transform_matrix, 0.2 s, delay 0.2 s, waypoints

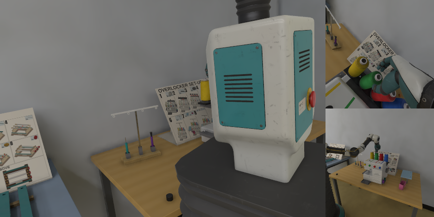R 480 -659 1095, 1 0 -100, 100 0 1, 48, tips 15 15 125, 24 77 125, 7 78 126, -10 40 66, -21 39 60. Base. Camera -196 513 1277, 66 -71 -25, -75 -66 -10
matrix: -0.002 1.000 0.014 0.480 1.000 0.002 0.004 -0.659 0.004 0.014 -1.000 1.095; gripper: 0.048; thumb: 0.015 0.015 0.125; index: 0.024 0.077 0.125; middle: 0.007 0.078 0.126; ring: -0.010 0.040 0.066; little: -0.021 0.039 0.060
base: 0.000 0.000 0.000

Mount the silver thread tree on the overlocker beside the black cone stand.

matrix: -0.012 1.000 -0.003 0.506 1.000 0.012 0.000 -0.582 0.000 -0.003 -1.000 1.125; gripper: 0.030; thumb: 0.015 0.023 0.125; index: 0.024 0.068 0.125; middle: 0.006 0.068 0.125; little: -0.022 0.040 0.059
base: 0.000 0.000 -0.001
